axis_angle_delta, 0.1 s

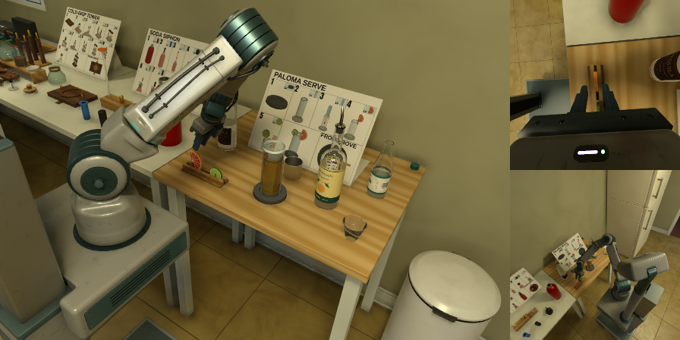R 496 128 122, -1 40 -92, 100 2 0, 27. Base. Camera -302 -602 774, 69 44 -57, 57 -82 4

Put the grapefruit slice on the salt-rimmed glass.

position: 0.0 0.0 0.0; rotation: 0.64 -0.70 -0.30 0.2
base: 0.0 0.0 0.0
